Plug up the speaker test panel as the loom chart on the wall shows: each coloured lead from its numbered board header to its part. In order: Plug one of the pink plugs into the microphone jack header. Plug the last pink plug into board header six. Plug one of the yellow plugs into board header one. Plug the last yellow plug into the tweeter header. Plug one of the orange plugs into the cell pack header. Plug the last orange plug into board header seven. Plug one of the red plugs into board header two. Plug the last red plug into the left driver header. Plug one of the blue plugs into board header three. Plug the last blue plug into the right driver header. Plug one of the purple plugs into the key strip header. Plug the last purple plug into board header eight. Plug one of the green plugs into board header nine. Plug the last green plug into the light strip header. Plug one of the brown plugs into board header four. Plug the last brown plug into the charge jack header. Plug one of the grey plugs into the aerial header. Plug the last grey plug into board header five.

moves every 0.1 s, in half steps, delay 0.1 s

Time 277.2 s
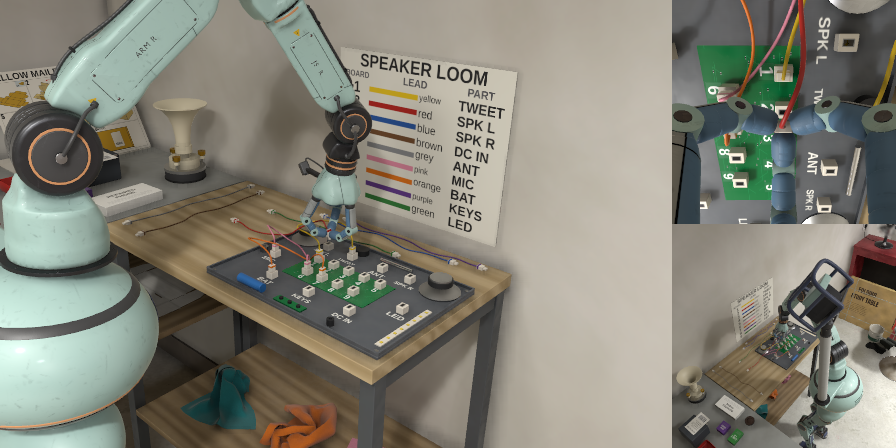C522 R497629550488599511595508530008t500487632i511506632m492505631e457500517

R494542505493500492500
R494544505492500491500
R495540504492500491500
R498532501495500494500
R503518497
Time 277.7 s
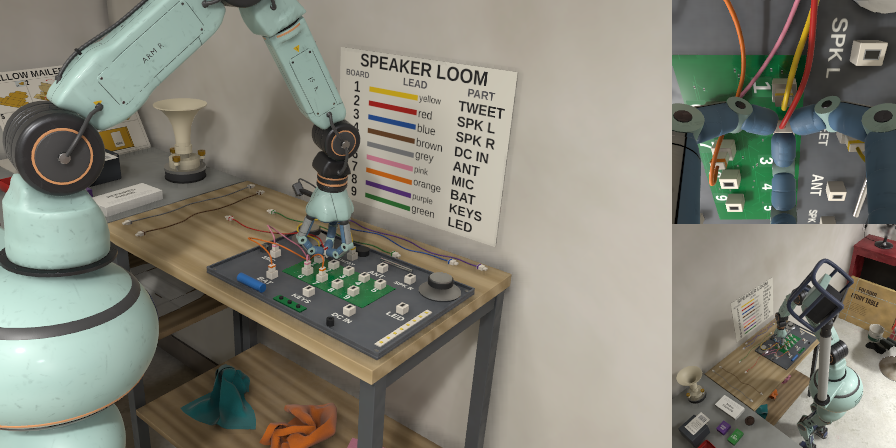C522 R496640551495600505595504530008t500487632i511506632m492505631e458505522

R508506493499502498500
R508498493497502497500
R506498495495500494500t500508495i493491493m502498498
R505498496493498492500
R506498495493500492500
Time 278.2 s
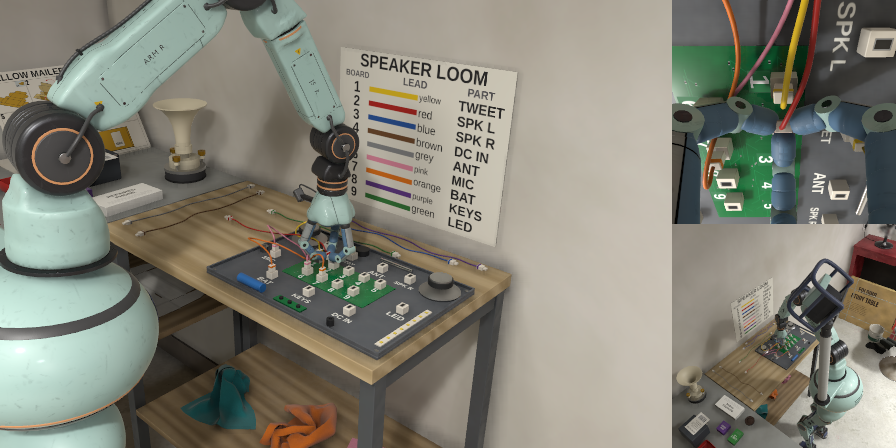C522 R497641549499600501596501529008t500487632i512506631m492504631e458506523

R508498493493500492500t500509494i492490492m503497497
R506498495495500494500t500510493i489490491m508496493
R506500495496500495500i488489490m507497495
R508500493496500495500
Ri488490490m505498496
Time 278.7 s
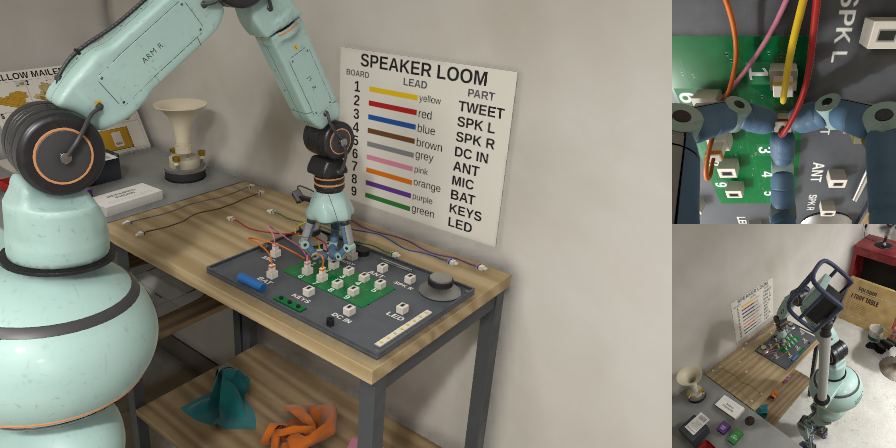C522 R498640548504600497596497529007t500485633i513505632m495502628e457505524

R503502495
R500502497
R498502501t500512493i484494490m507497495
R498498501
R500494500
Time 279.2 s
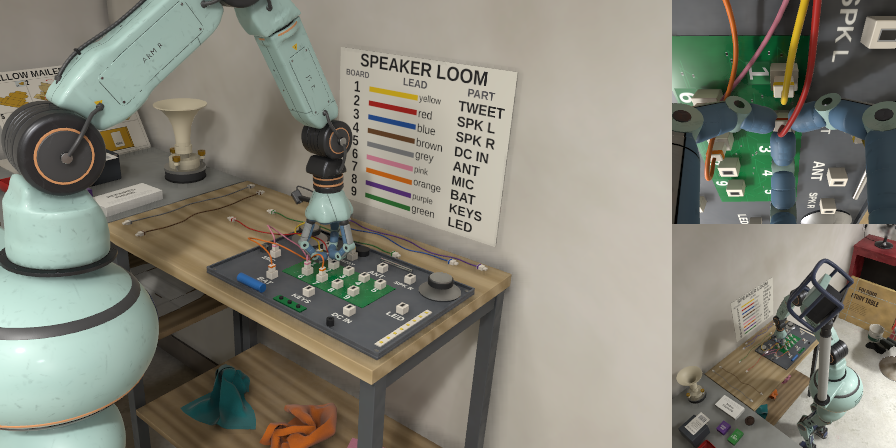C522 R498640548504600497596497529006t500486633i513506633m495503628e456505524

R502490499502500506500
R505488496507500508500
R508488493505500506500t500508494i489494492m504498497
R508492493
R506496495
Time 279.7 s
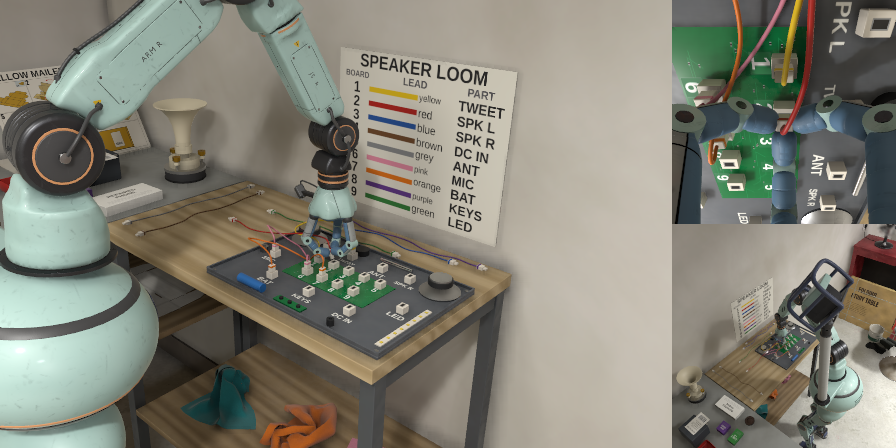C522 R499637547500600500596500529006t500487633i512507633m494503629e457504521

R505498496t500508495
R503500497
hold
hold
hold
R500500497507500508500
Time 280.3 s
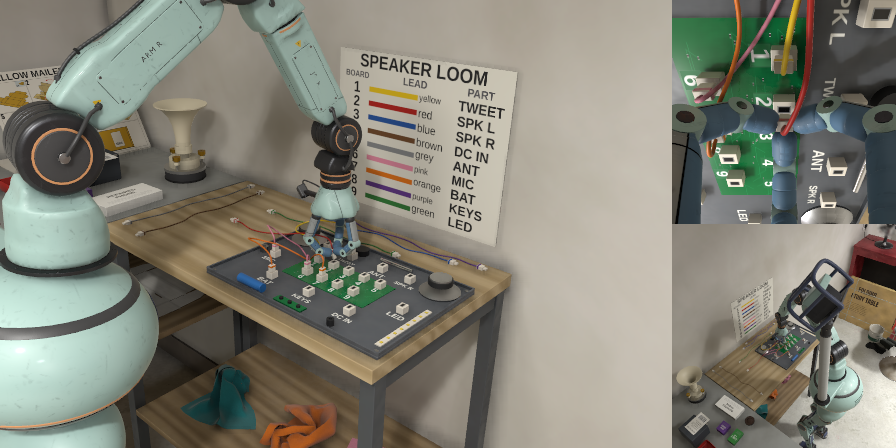C522 R500637547500600500596500529006t500487633i512507633m494504629e457504521

R500502497514500517500t500509494i488492491m506496496
R503502497517502520500
R503502497519502518500i487492490
R503504497520500520500i488492491
R503506497517500520500
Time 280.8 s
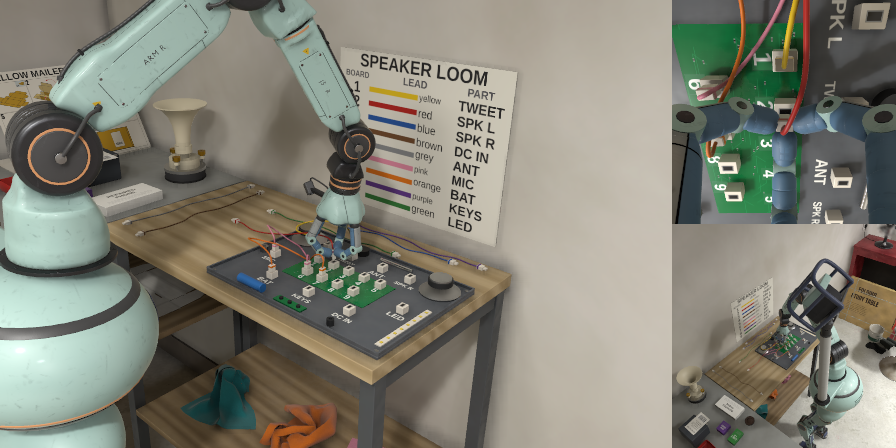C522 R499637547485598513595510529006t500487633i512507633m494504629e464507516

R502506499510500512500
R500506500
hold
hold
hold
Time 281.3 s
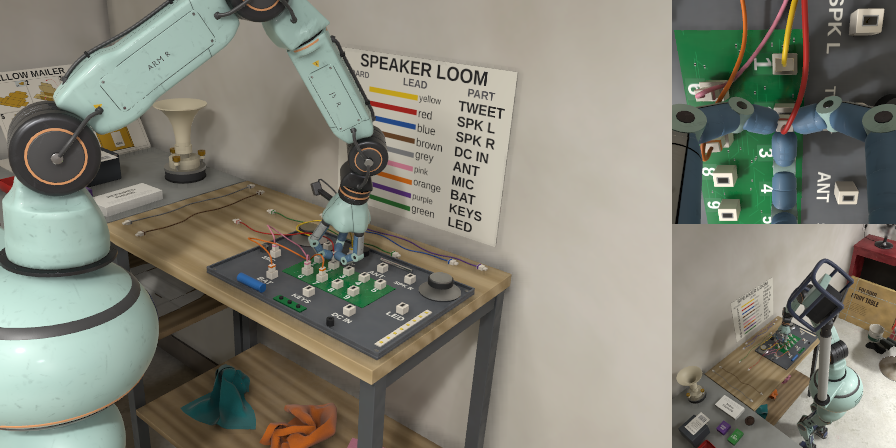C522 R500638547478596519594516530006t500487633i512507633m494504629e466509514

R500504500t500508494
R500506500
R500508500
R502508499t500509493i487492490m507496495
R502510499t500511493i485491489m508495494
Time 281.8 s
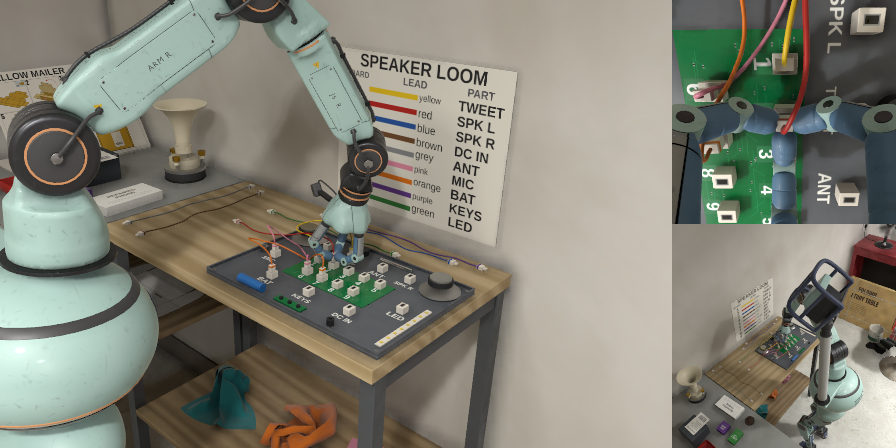C522 R500639547478596519594516530006t500487633i512507633m494503628e466510515

R499512498t500513491i483490486m510494492
R499512498
R502512499t500513490i482489485
R502512499t500514490
R502510496m508495496
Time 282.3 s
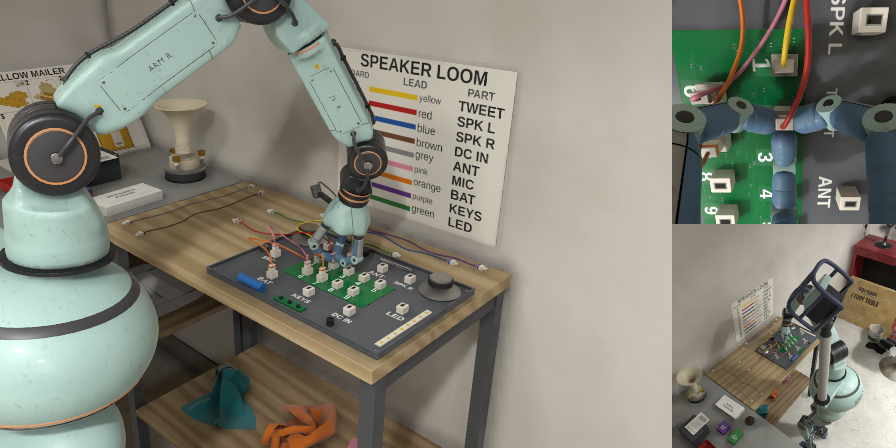C522 R499640547478596520594516530005t500487633i512507633m496502626e467510515

R502510496
hold
Rm506496498
hold
Rt500513490i482490486m505497499
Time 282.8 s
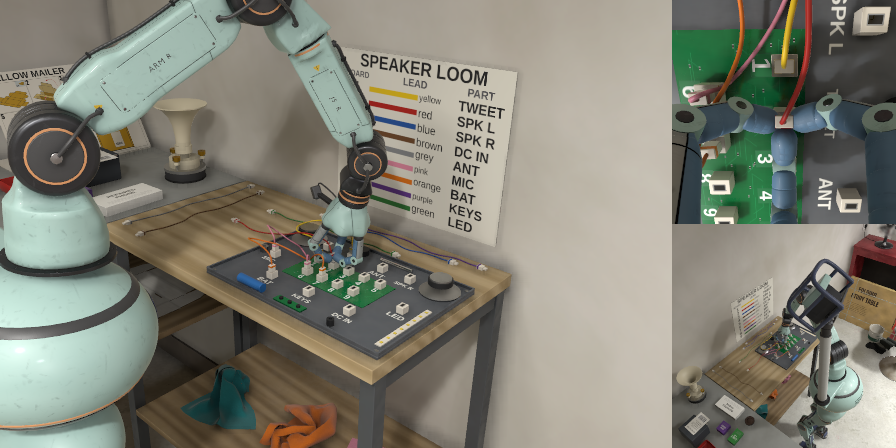C522 R499641547478596520594516530005t500487633i513506633m497502626e467511515

hold
R502506499i483491486m504498500
R500484500
R497456503
R488430510t500512491m503498500
R476418518t500508493i488492490m499500503
R464416526t500509493
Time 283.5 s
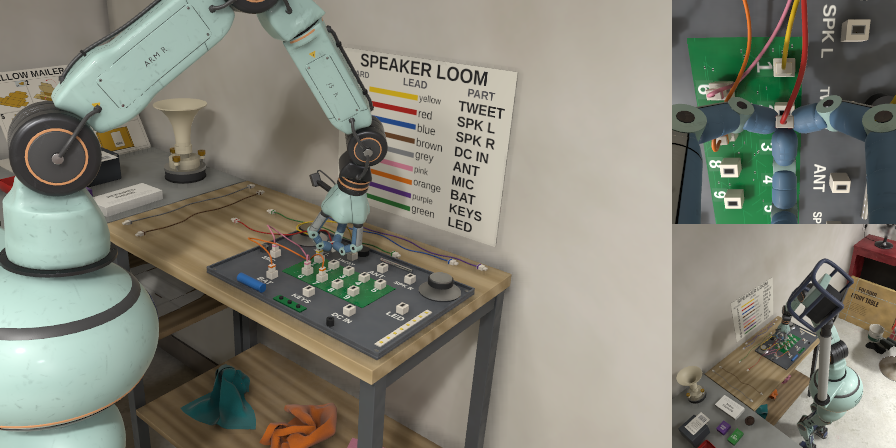C522 R498630548478596520594515530005t500487633i512507633m496503627e460501513

R454420529500504500500i487491489m501499502
R442430534499520498500t500511491i486490487m504498499
R431446536495538497500i485490487m505497498
R418464537492552497500t500510492i487490488m504497498
R408478535490560495500t500511492i486490488m505497498
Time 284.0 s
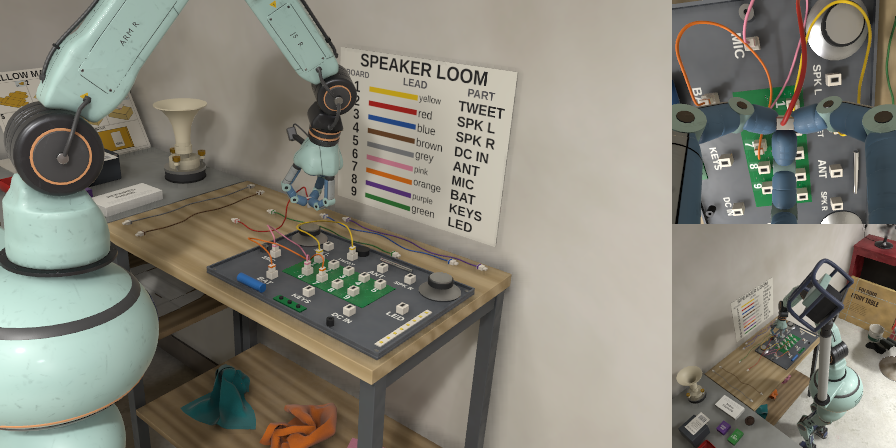C522 R482611557485597520599513510006t500487633i512507633m495503629e440486512

R407492530490560495500
R407502527490560498500
R403510526489562499500t500510492
R403518523489564499500
R407528515489564502500
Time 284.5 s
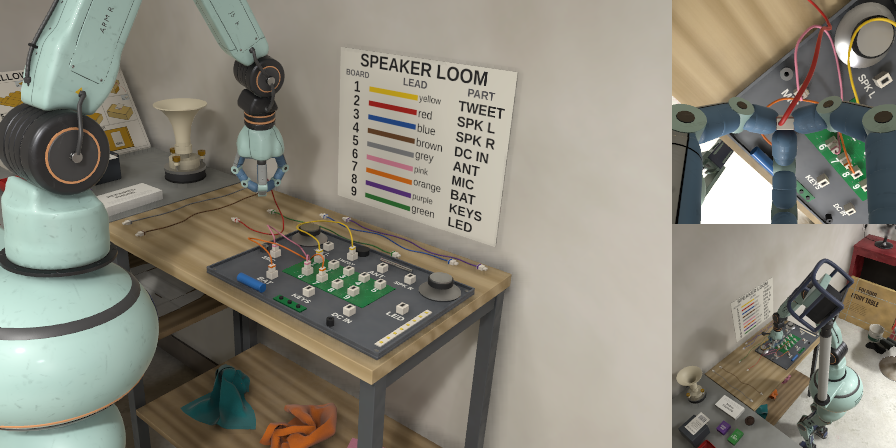C522 R457611564500599514588507453006t500487633i512507633m495503629e424480515

R413538504490562504500
R420550493488562505500
R427560484490562506500
R439568476491554505500
R449574472494542505500
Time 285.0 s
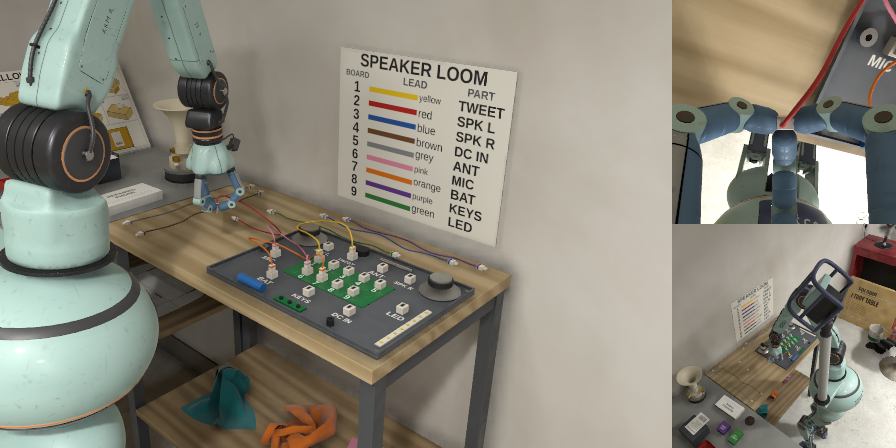C522 R435624563502600503548501412006t500487633i512507633m495503629e420485527

R462580475497524505500
R470580481498510501500
R484564490
R493546495
R500522497t500508494i489491490m503499499
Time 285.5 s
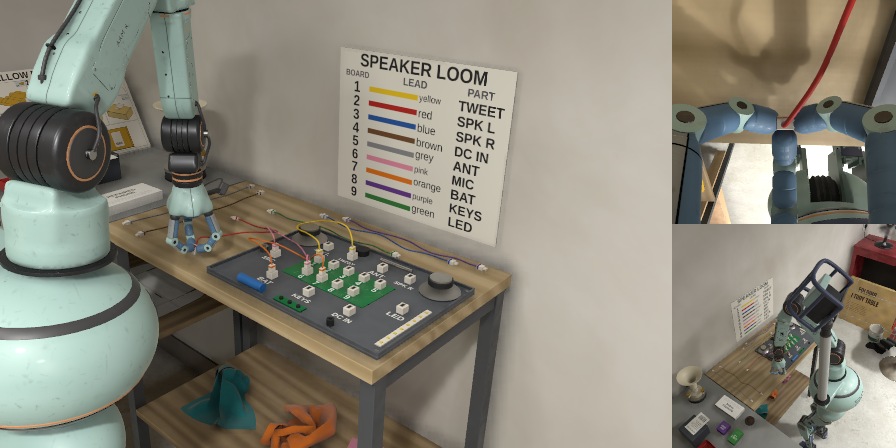C522 R427644558500600499533499406006t500487633i512507633m495503629e424497541

R500506500t500507494i490492491m501500500
Rt500509494i488491490m502499500
Rt500510493i486490488m504498499
Rt500511492i485489487m506497498
R500500500
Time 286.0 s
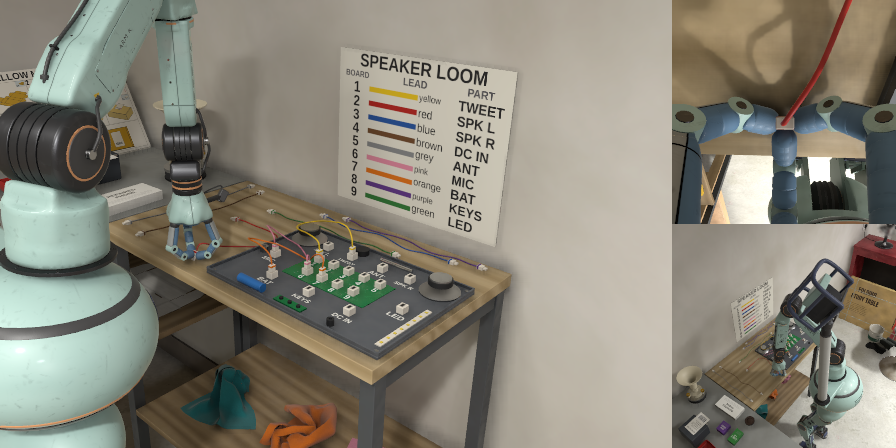C522 R426645558500600500533500406006t500487633i512507633m495503628e424497542

hold
hold
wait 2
R500500500
hold
hold
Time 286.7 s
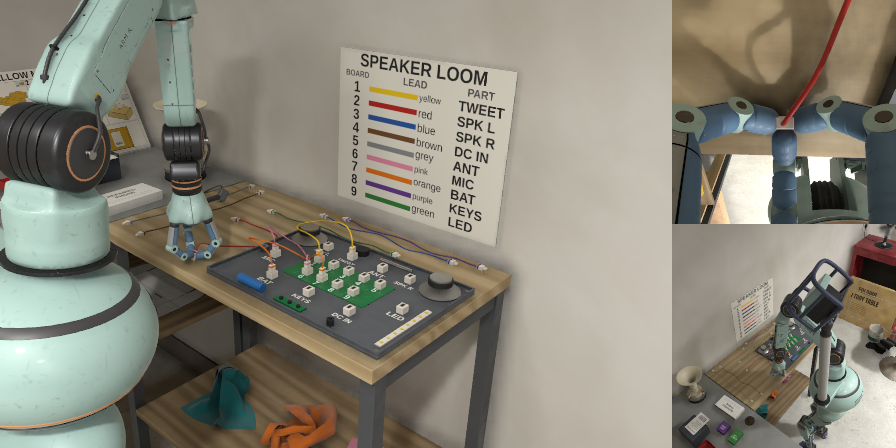C522 R426645557500600500533500406006t500487633i512507633m495503629e424497542

hold
Rt500508495i490492492m504498498
Rt500502499i497498499m501499500
Rt500498500i501501500m499501500
Rt500496500i503502500m497502500
Rt500493500i506503500m492505501
Rt500492500i507504500m490506503
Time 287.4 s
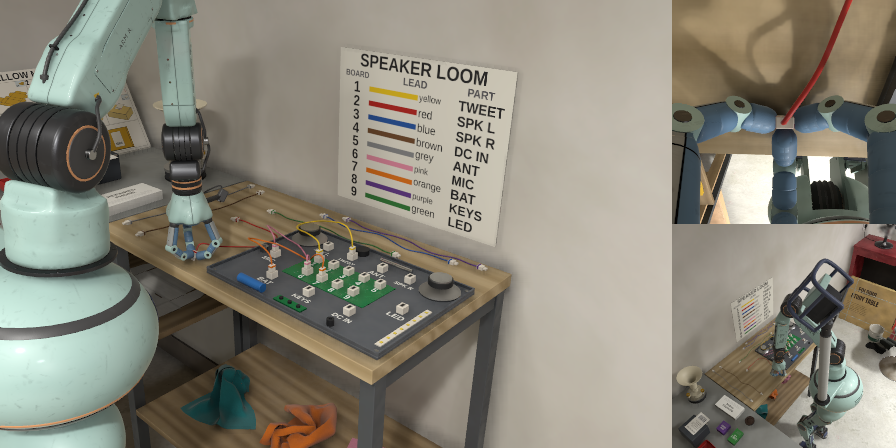C522 R426645557500600500533500406011t500484633i514509633m493504628e424497542

Rt500496499i504502499m491505503
Ri501500500m494503503
Rt500501500i499499500
Rm498501501
hold
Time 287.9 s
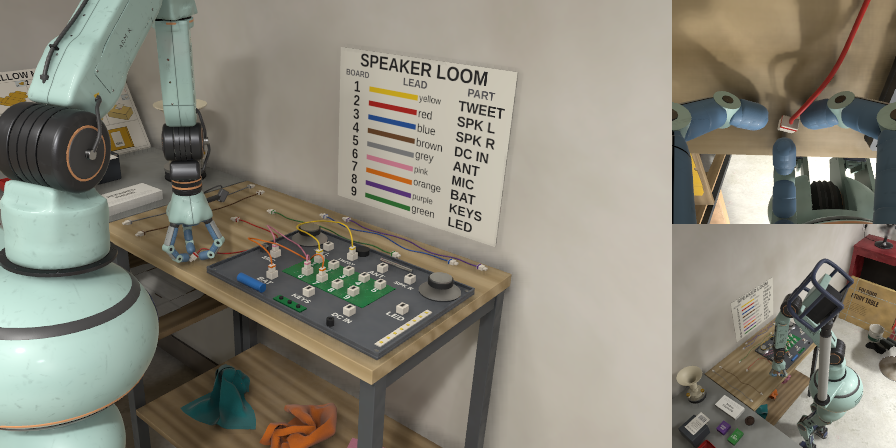C522 R426645558500600500533500406025t500479633i518510633m483510632e424497542

hold
hold
R500498500
R502496499
R502488499
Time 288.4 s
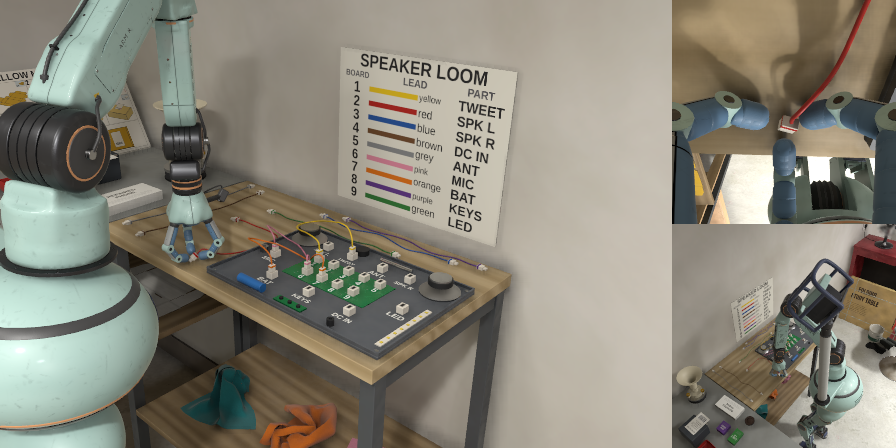C522 R426645557501600500533500406025t500479633i518510633m482510632e424497541

R504482502498504501500
R508484506495512504500
R512488511494518508500
R513490512492518509500
R511492509494514508500
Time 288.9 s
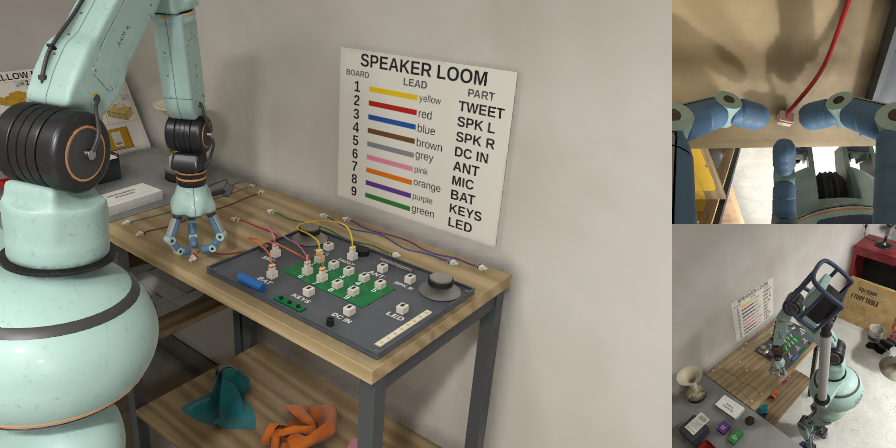C522 R428641559496600497524498403025t500479633i518510633m482510632e425495539

R504496505
hold
R500500500500502500500
hold
hold
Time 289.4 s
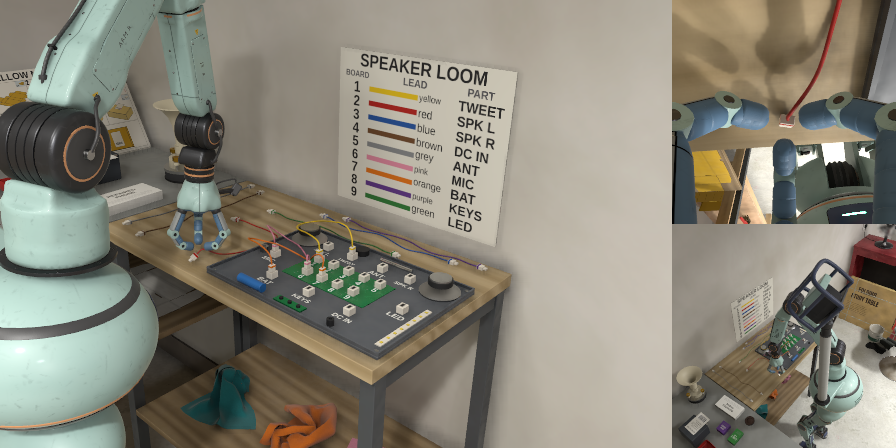C522 R429640560493600495519496402025t500479633i518510633m482510632e426495538

Rt500509502i495497502m505497502
hold
Ri495497502m505497502
Rt500503501i494497501m503498502
Ri496498502m501499503
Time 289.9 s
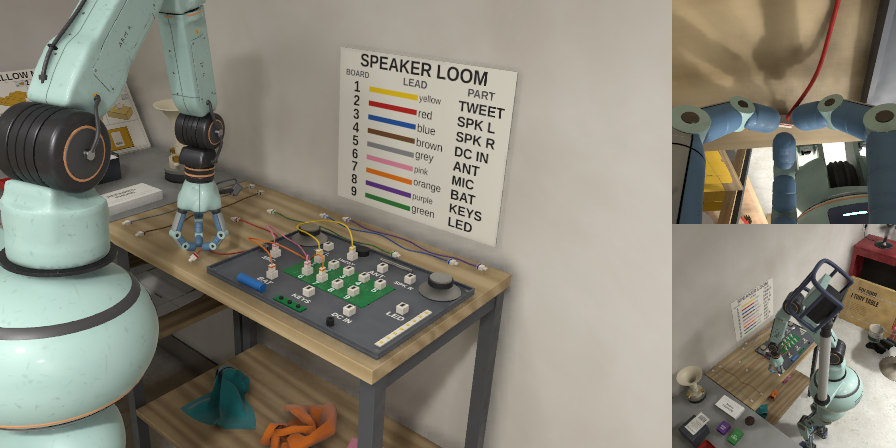C522 R429640560493600495519496402011t500488635i512507636m487507635e426495538

Rt500500502i498499502m499500503
Ri500500503m498501504
Rt500499502i502501504m497502504
hold
Ri503502503m497502503
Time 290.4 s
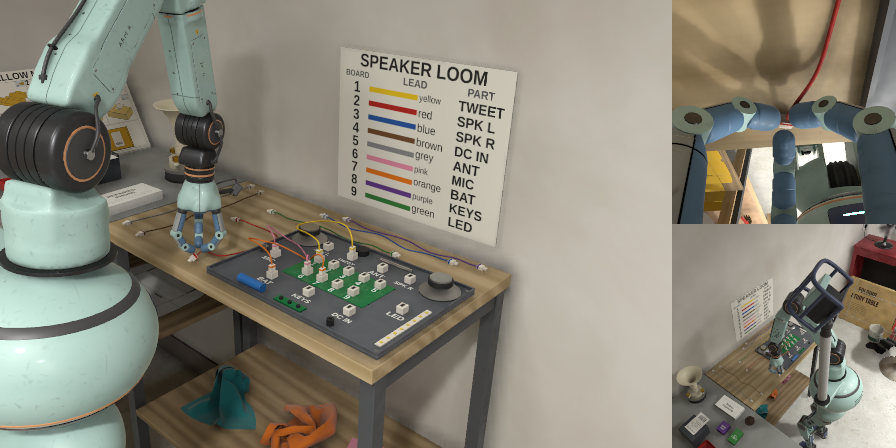C522 R429640560493600495519496402013t500488638i512507640m485509641e426495538

Ri503502503m497502503
Rt500499501i503502503m497502503
Rt500498502i503502503m497502503
Rt500497504i503502503m497502503
R499500498500502500500t500497504i503501503
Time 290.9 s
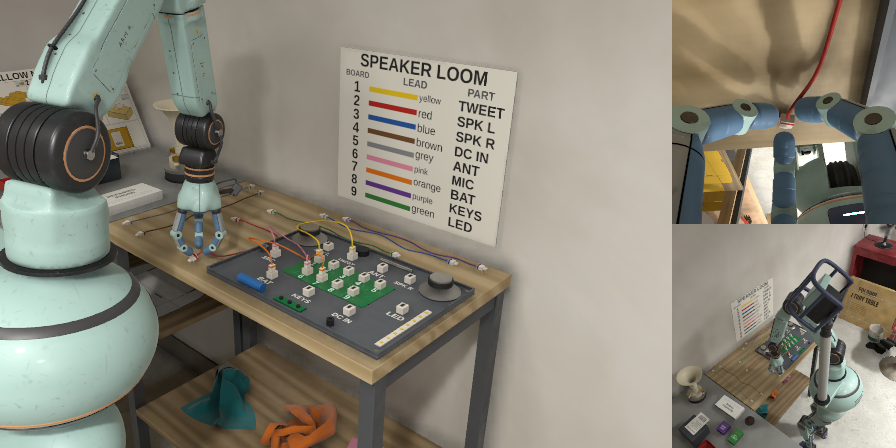C522 R429640560493600495519496402022t500486640i516510645m480512645e426495538

R493500492500512500500t500496504i502501502
R488500486500520500500t500496504
R485500486500522500500t500496503
R488500489500518500500t500497502
R493500492500510500500
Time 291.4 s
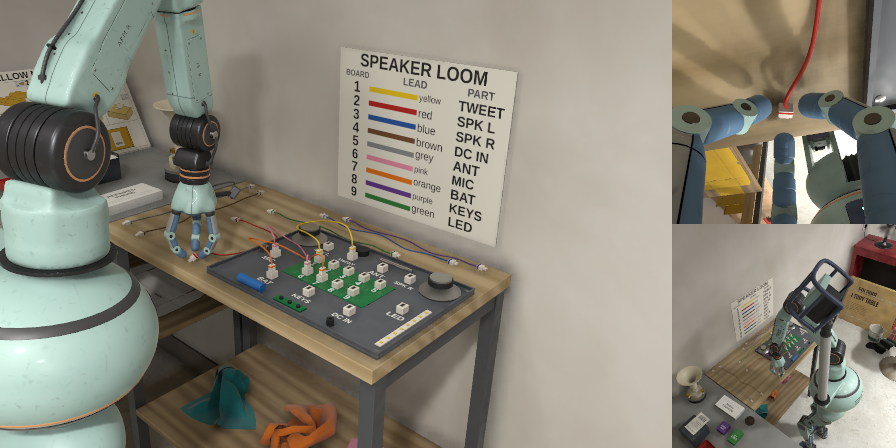C522 R427640557493600496503496400028t500480646i518511647m479512646e425494538

hold
hold
R499508498498502501500
R497516497
R499512498
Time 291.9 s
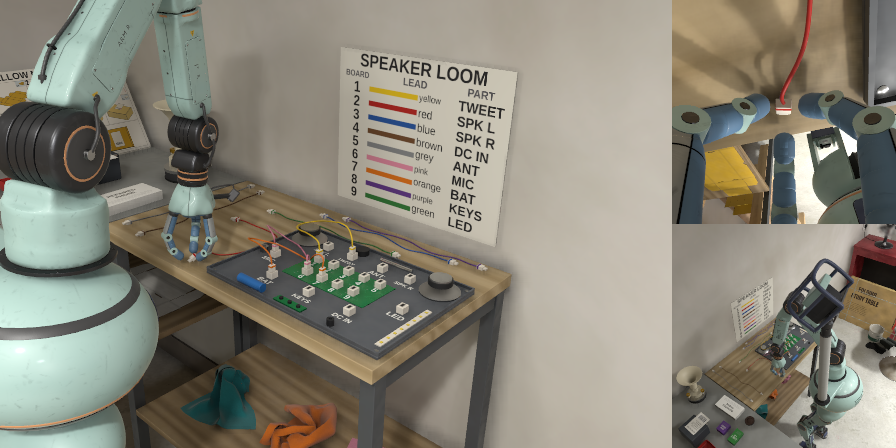C522 R426642556492600495501495400028t500479646i518511647m479512646e425495539

hold
hold
Rt500508500i492495500
Rt500518496i486492495
Rt500519495i485491494
Rt500520492i484490490
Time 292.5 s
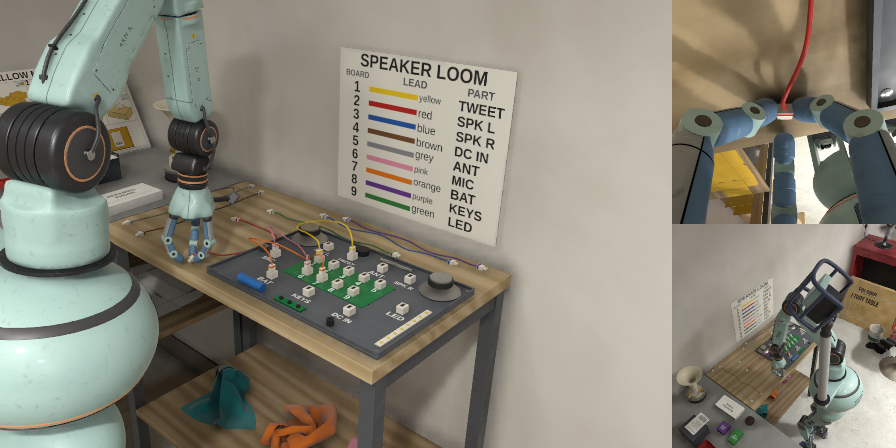C522 R426642556492600495501496400017t500490646i511510646m479512646e426496539

Rt500521490i485487489
Rt500522489
Rt500522487
Rt500523484
Rt500524481
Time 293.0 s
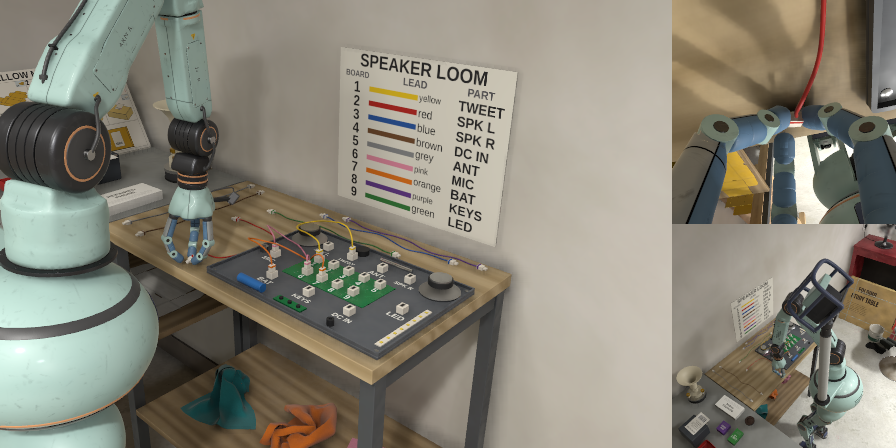C522 R426642556492600495501496400015t500500643i511518647m479512646e426496539

Rt500523481
hold
hold
Rt500475519
Rt500472523i491496494
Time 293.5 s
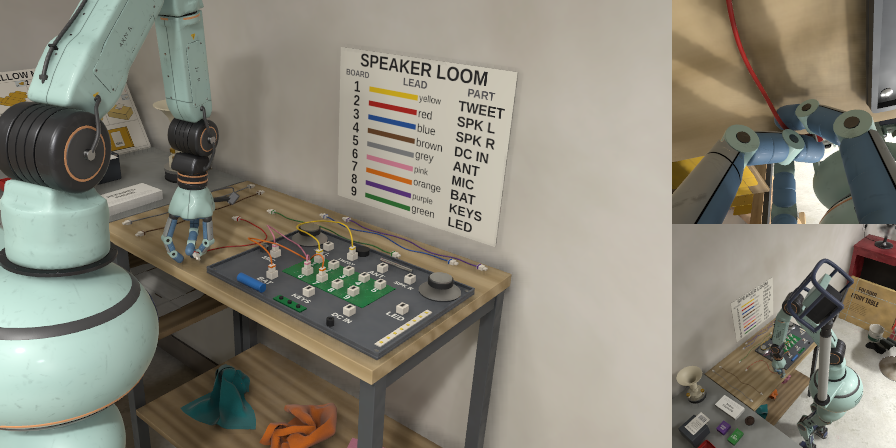C522 R426642556492600495501496400016t500520627i501497638m479512646e426496539

Rt500482512i492496493
Rt500487504i489497490
Rt500489503i487496489
Rt500495501i487495489
Rt500497500
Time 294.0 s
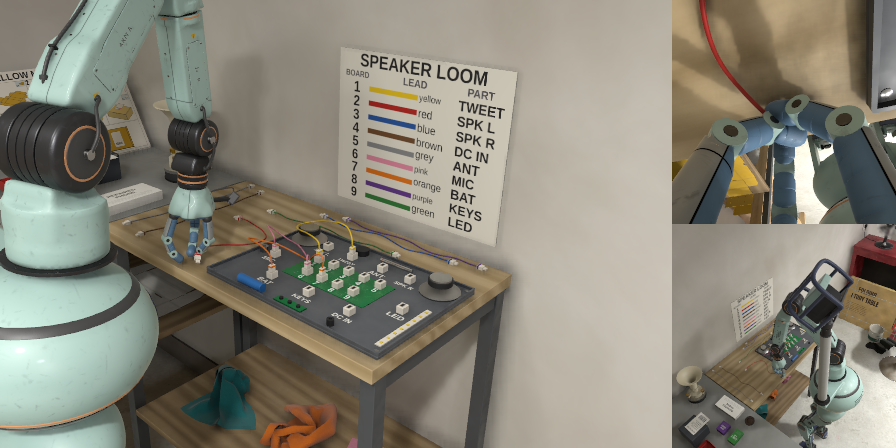C522 R426642556492600495501496400014t500510632i504490638m479512646e426496539

Ri487496489
hold
Rt500498501
hold
Rt500498502
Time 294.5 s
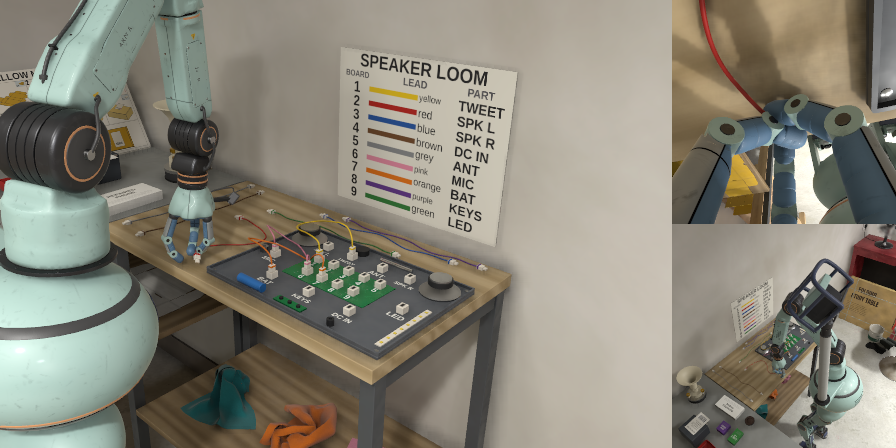C522 R426642556492600495501496400014t500509630i504490638m479512646e426496539

hold
hold
hold
Rt500498502
Rt500498503
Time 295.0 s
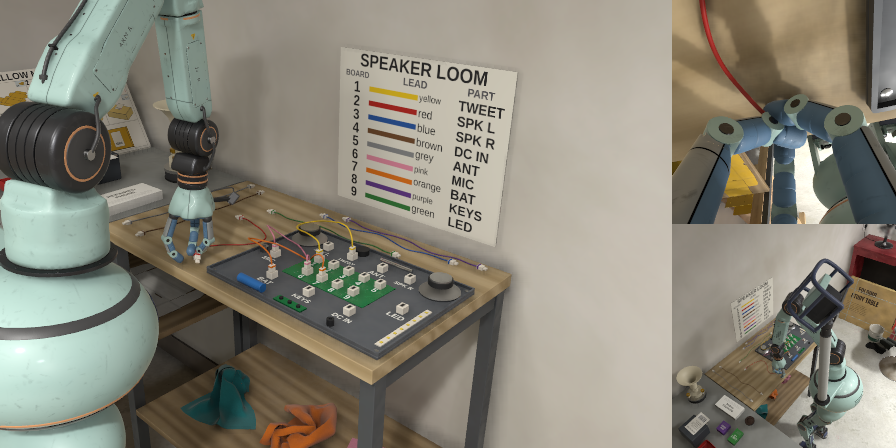C522 R426642556492600495501496400014t500509630i504489637m479512646e426496539

hold
hold
R500498500t500487503i496505493m506496492
R500496500t500463500i518525493m503498486
R500496500t500459500i521528492
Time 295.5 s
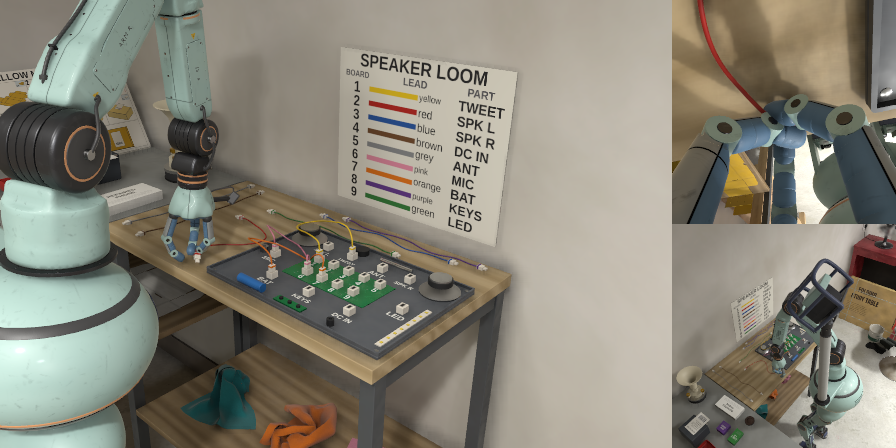C522 R426642556492600496501496400005t500501629i510494636m484509639e425495539

R500496500t500472502i513521493
R500494500t500497501i503505500
R500494500t500506502i497497503
R500496500t500506502
R500496500
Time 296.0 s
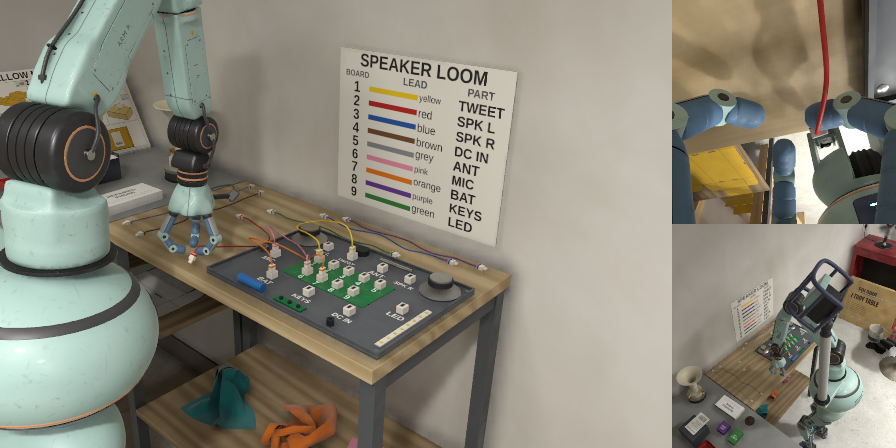C522 R426641556492600496501496400028t500478633i519512632m482510633e425494538

R500496500
R500496500
hold
hold
hold
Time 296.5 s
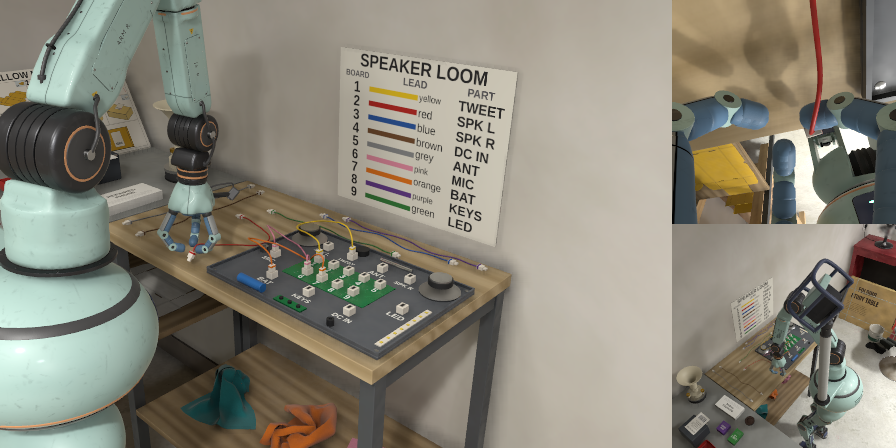C522 R426640556492600495501496400026t500479633i518511633m482510633e425494537

hold
hold
R500508500t500494499i505503500m495503500
R500514500
R498516501i504502500
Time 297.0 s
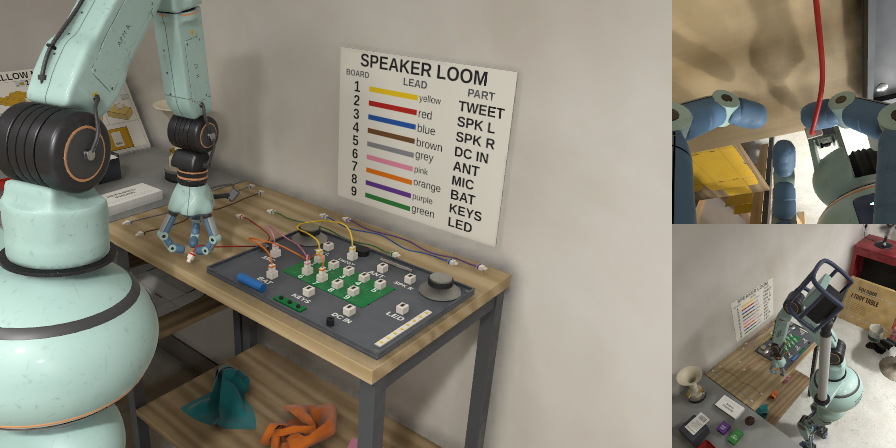C522 R426641556492600495501495400033t500475632i521512633m479512633e425495539

R498516504
R497514505
R495510507
R495504510
R494502511
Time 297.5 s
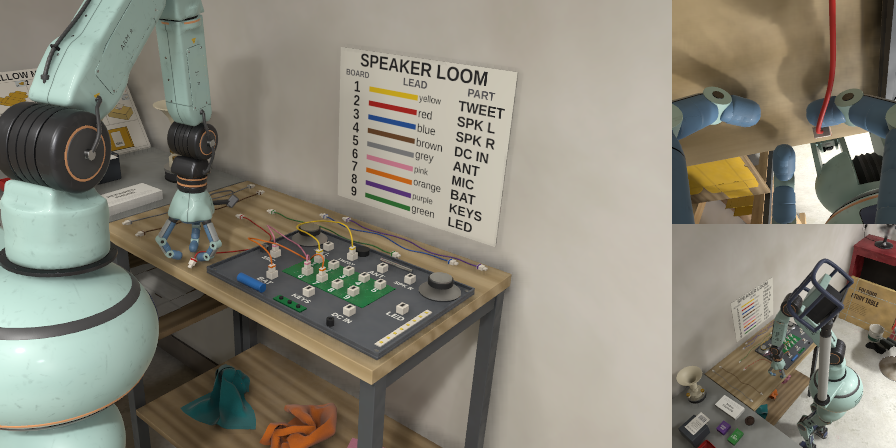C522 R425644558492600495501495400037t500473632i523513633m477513633e425498541

R494500511
R494500511
R495500507
R497500503
hold
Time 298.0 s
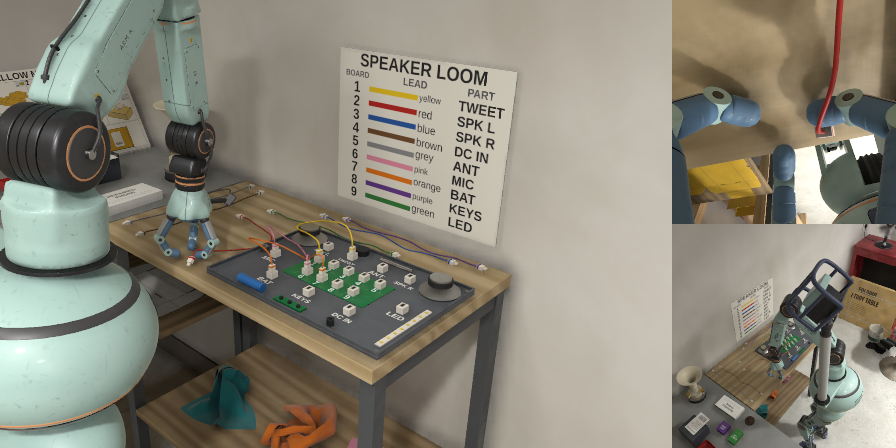C522 R424645560492600495501496400037t500473632i523513633m477513633e424498542

hold
Ri501501500m499500500
R503494497t500493503i511506508m489506508
R506488495t500490508i511506509m489506509
R509488492t500489509i509505507
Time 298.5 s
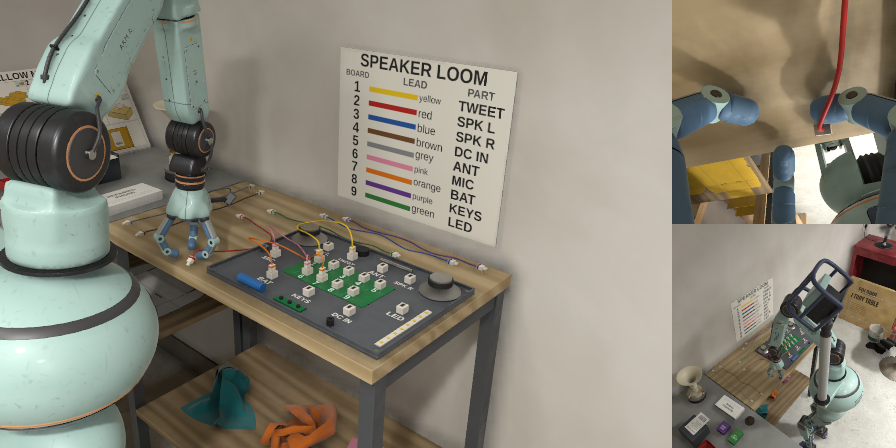C522 R424643559492600496501496400053t500467636i530518639m469518639e424497541

R509488492
R509492495t500497502
R509496495t500497501
R507500496t500500499
R504500499
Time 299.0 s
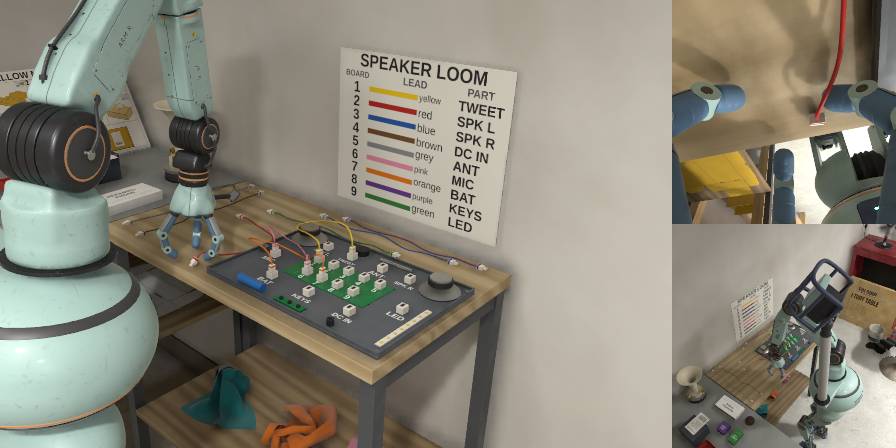C522 R427642558492600496501496400063t500460642i534519641m466519642e425495539

hold
R500498500
R498494501
R497490505
R495488507
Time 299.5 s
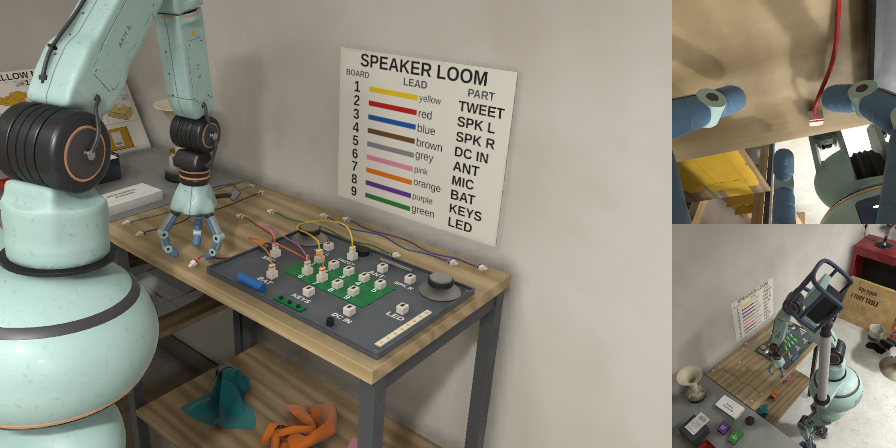C522 R426640558492600496501496400062t500461641i534519641m466519642e425495538

R497486505t500499501
hold
hold
hold
R502496490499494498500t500506496i490494491m510495491
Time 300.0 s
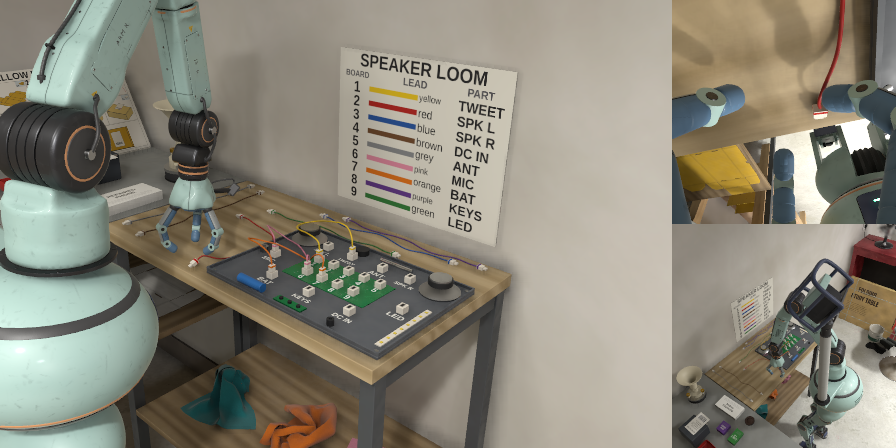C522 R426639559492600495501496400062t500460642i534519641m466519642e424493537

R504494478499486498500t500513491
R505498472499482498500i491495493m509495493
R505506472499482498500i493496498m507496498
R505514475499482498500i495497499m505497499
R504516478499486498500t500502499i495497499m505497499
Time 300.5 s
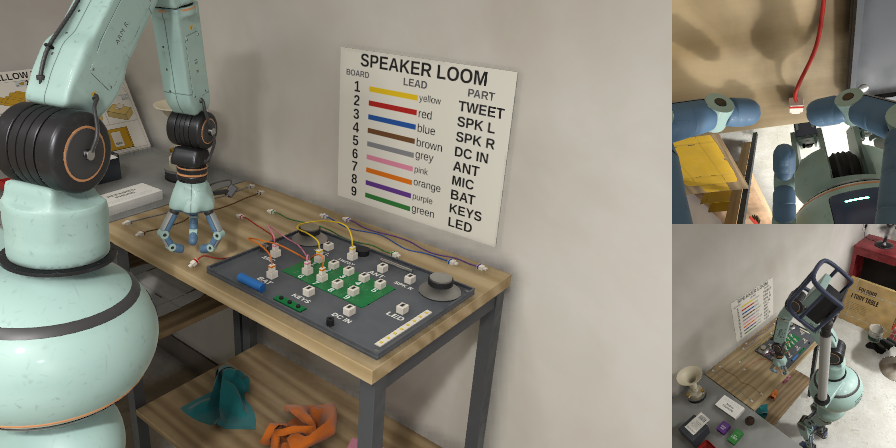C522 R427639552495600493517494402034t500473633i521512633m479512633e425493536

R502508487499492498500t500505500i497498500
Rt500504499i499499499m501499499
Rt500506497i494497496m506496496
Rt500501499i497499499m502498499
R500502500t500503501i497499501m503499501
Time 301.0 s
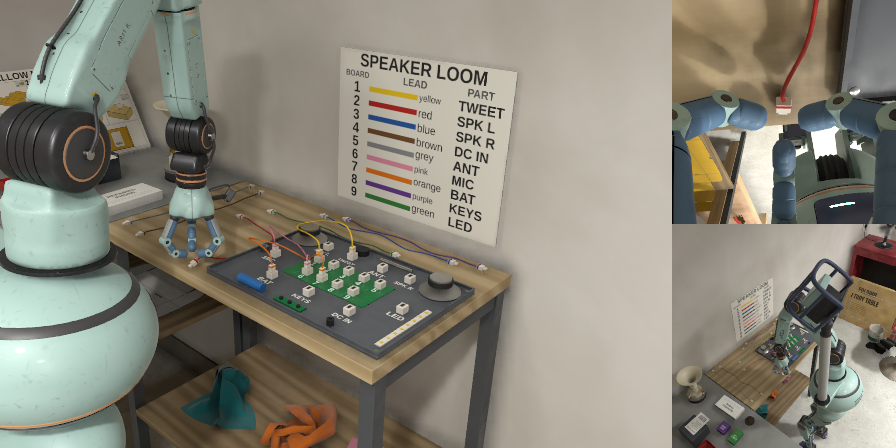C522 R428640551495600493520494402021t500479631i515509630m485509630e425493537

R504510502504502499500t500503502m501500502
R507516505509504498500t500504501
R505520503507504499500t500502499i497498499m503498499
R501520502t500506496i491494494m509495494
R500514500502500499500t500501500i501500500m500500501
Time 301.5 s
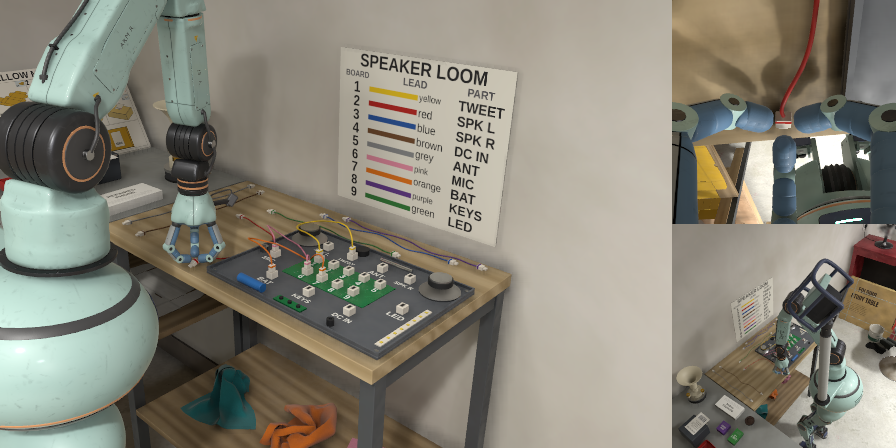C522 R429645551496600497518498402013t500484631i512507631m488507631e428497539

hold
R499502498
Rt500499501i502501502m496502503
hold
R501502502m496502503
Rm496502503
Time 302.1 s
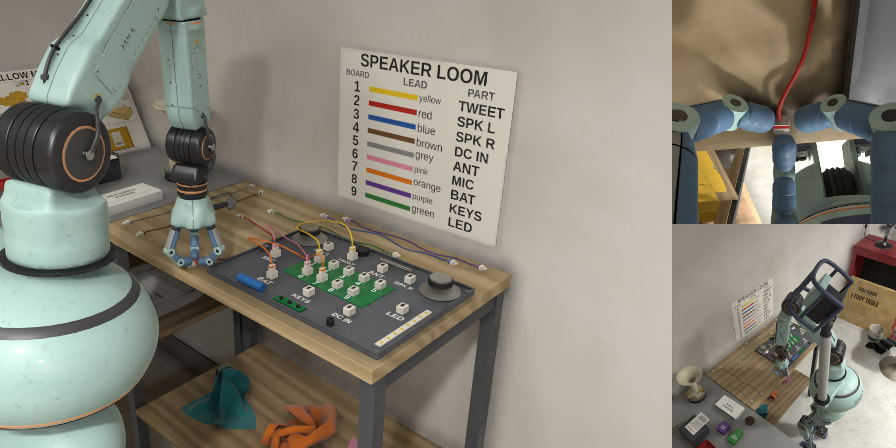C522 R428645551497600498518498402016t500484632i514508633m487508631e428497540

Rm496502503
R500502500m499500500
Rm501500500
Ri501501500
Rm501499500
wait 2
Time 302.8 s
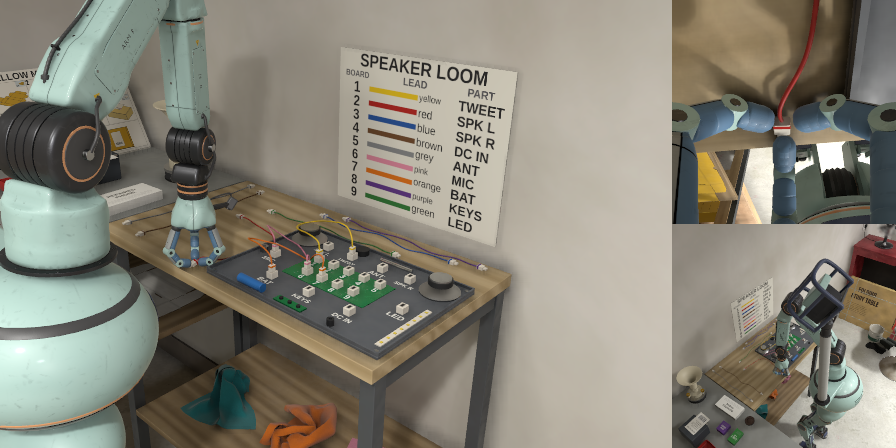C522 R429645551497600498518498402018t500483632i514508632m485509633e428497540

R500502500498496501500
R498502501497486503500m500500499
R500502503495478504500
R500502503495476504500
R498502501495478504500
